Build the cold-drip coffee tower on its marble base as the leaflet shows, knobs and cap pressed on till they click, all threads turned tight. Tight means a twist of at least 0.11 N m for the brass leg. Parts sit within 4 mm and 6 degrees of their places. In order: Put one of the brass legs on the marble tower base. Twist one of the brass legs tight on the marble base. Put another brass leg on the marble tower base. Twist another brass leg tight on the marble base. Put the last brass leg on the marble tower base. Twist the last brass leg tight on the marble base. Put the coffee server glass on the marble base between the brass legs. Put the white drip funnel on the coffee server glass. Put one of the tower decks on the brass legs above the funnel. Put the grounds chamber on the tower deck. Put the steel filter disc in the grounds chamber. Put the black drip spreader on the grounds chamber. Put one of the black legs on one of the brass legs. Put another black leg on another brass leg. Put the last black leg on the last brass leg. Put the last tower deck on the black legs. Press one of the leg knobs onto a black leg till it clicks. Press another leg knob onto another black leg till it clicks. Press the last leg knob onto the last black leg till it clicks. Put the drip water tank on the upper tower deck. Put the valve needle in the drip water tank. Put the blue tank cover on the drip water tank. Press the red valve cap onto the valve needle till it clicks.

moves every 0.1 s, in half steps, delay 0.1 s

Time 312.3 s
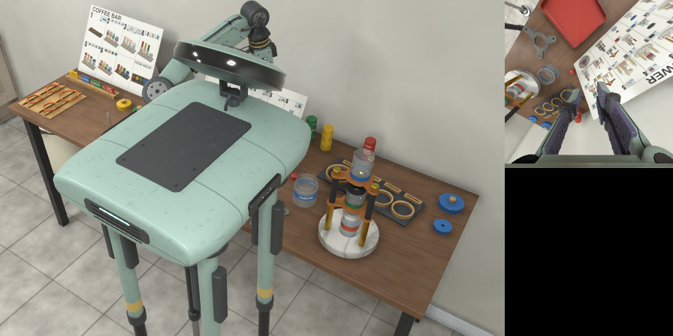C541 R512729615519598505468501595026e437713564

R377528577506458494500e455534458
R369528564506460494500e457510439
R365528552506460494500e458502429
R361526536506460496500e462514437
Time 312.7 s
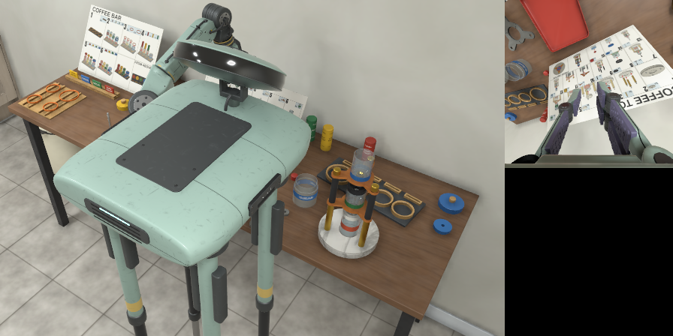C541 R484735629521597514441501581026e428717552

R356528528506460496500e463526439
R354528521508460496500e467526440
R356526513508460496500e472528446
R357524511508462496500e477526454
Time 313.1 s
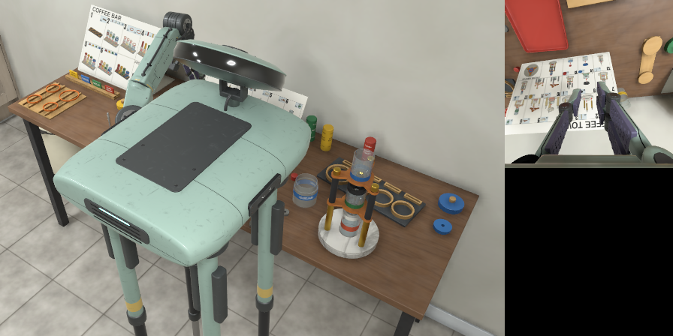C541 R453740633520595525421501561026e421723540

R353526512507462498500e483522463
R356526513507466498500e489518471
R355526512507466498500e491518482
R353526512507466498500e494516487
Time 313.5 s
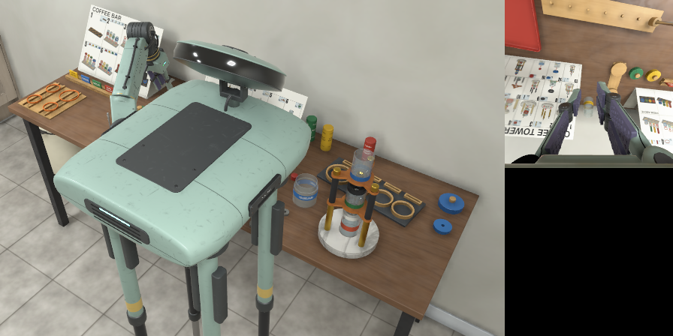C541 R422746636515593533407501538026e418728534

R355530512506468500500e497512501
R357536511506470502500
R363544511506472502500
R380552512506476502500
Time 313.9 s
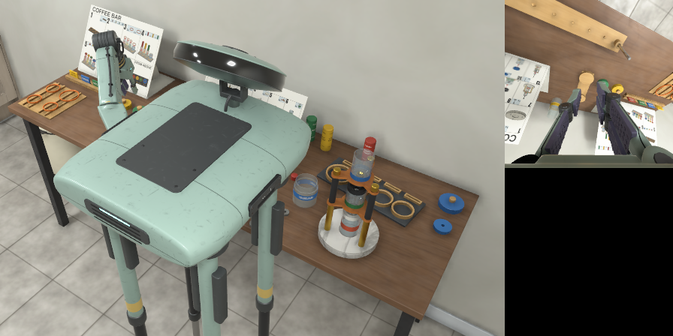C541 R394752637509592539402501519026e418730535

R406558511504482501500
R432562509503486503500
R462554506503492503500
R482540504
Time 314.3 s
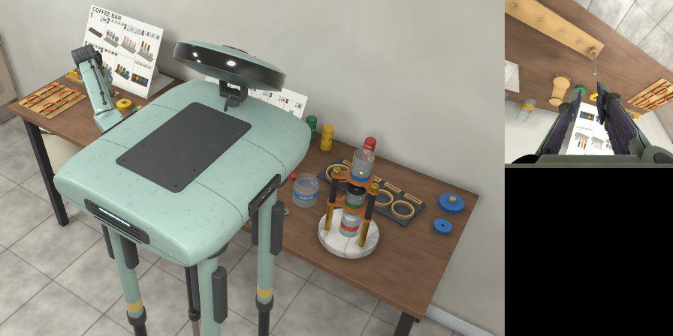C541 R375766639503591542400501506026e418737540

R495526503
R499516502
hold
R502502501
